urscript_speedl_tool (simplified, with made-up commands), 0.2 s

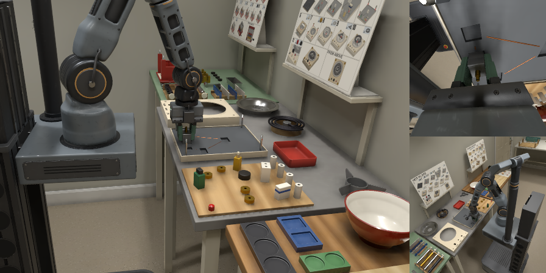R -39 458 1069, 1 100 0, 98 -1 22, 28. Base. Camera 501, 2 40 92, 100 -5 0

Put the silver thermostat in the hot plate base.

speedl(in_tool([0.000, 0.000, 0.006, 0.00, 0.00, 0.00]), a=5)
rq_move(140)
set_base([0.000, 0.000, 0.00])
